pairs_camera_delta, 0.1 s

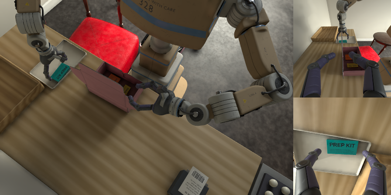R -435 -144 998, -6 38 92, -43 82 -37, 111, tips 0 -64 146, 0 64 147. L -38 -18 716, -83 -29 48, 49 -79 36, 35, tips 0 26 146, 0 -25 146. Base. Camera 945, 6 -39 -92

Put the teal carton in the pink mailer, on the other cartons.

R: position x=+0 y=+1 z=+2 grip=+1 thumb thumb_x=+0 thumb_y=+0 thumb_z=+0 index index_x=+0 index_y=+0 index_z=+0 | L: position x=+0 y=+0 z=+0 rotation rx=+0.0 ry=-0.1 rz=+0.0 grip=+1 thumb thumb_x=+0 thumb_y=+0 thumb_z=+0 index index_x=+0 index_y=-1 index_z=+0 | base forward=+0 left=+0 turn_left=+0.0
